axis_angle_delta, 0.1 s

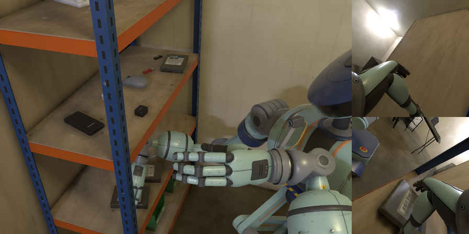R 444 -497 25, 27 -17 -95, 46 89 -3, 96, tips 15 -20 120, 23 125 114, 4 122 122, -15 124 115. L 468 16 636, 59 -79 -16, -77 -49 -41, 96, tips 15 12 123, 21 -106 124, 4 -106 125, -13 -107 122. Camera 706 427 1037, -36 -74 -56, -90 44 -1

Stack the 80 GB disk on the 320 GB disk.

right position: 0.1 0.0 -0.6; rotation: -0.90 0.17 0.41 0.1; thumb: 0.0 0.0 0.0; index: 0.0 0.2 -0.1; middle: 0.0 0.0 0.0; ring: 0.0 -0.1 0.0
